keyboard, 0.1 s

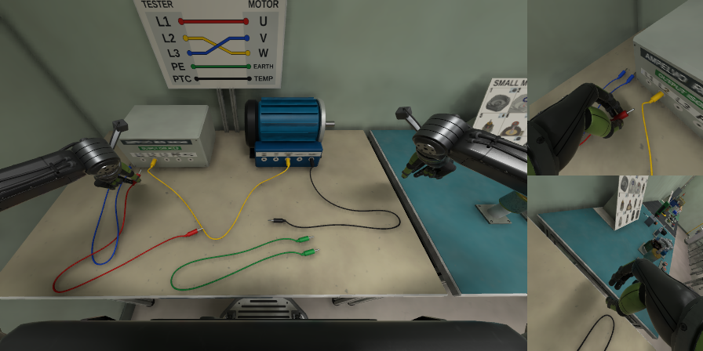R 438 441 357, -2 100 7, 95 0 30, 21, tips 15 29 124, 24 65 125, 7 65 125, -10 40 66, -22 39 60. L -423 494 375, 19 95 26, 97 -14 -21, 8, tips 15 -34 124, 24 -57 125, 6 -57 125, -10 -42 56, -22 -42 51. Base. Head 0 52. Camera 584, 0 79 62, 100 0 0

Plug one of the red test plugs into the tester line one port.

L> a9 f7 w8 i1 q3 l1 x8
